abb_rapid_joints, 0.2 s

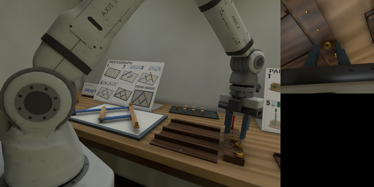R joints 23 31 103 0 46 -18, 549 -209 833, 0 0 -100, -9 -100 0, 36. Torso joints 394. Camera -25 -360 1038, 68 71 -18, 73 -68 5
MoveAbsJ [23.2,31.2,102.8,0.2,46.0,-18.2], vmax, fine, tool0;
g_MoveTo 36.0;
Set_torso [393.7];

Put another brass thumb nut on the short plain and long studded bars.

MoveAbsJ [23.1,32.3,103.2,0.2,44.5,-18.1], vmax, fine, tool0;
